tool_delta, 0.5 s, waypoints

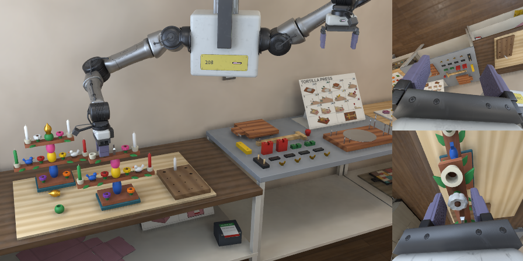R -385 776 1640, -1 100 1, -39 -2 92, 47. L 500 318 1548, 0 100 0, -99 0 11, 94. Base. Camera 1037, 0 39 92, 100 0 0

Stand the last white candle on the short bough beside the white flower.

R480545453500500505485 L500500500 B500500500
